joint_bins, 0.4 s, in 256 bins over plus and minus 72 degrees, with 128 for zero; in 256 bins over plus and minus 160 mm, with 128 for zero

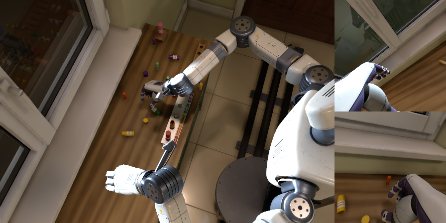R joints 79 34 -95 95 36 -62 112, 658 -84 857, 20 37 -91, 90 -43 2, 17, tips 15 24 124, 15 69 126, 6 43 75, -10 40 66, -21 39 59. L joints 96 59 -56 104 76 -100 39, 539 307 1171, 0 0 -100, -100 0 0, 96, tips 15 12 123, 21 -106 124, 4 -106 125, -13 -107 122, -28 -104 102. Torso joints 641. Base. Camera 380 467 2144, 13 -38 -92, -94 -33 1

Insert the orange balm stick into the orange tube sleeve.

125 111 133 98 126 112 148 46 128 128 128 128 128 128 128 128 128 128 128 128 128 128 128 128 128 128 128 128 128 128 255 128 128 128 128 128 128 128 128 128 128 128 128 128 128 128 128 128 128 128
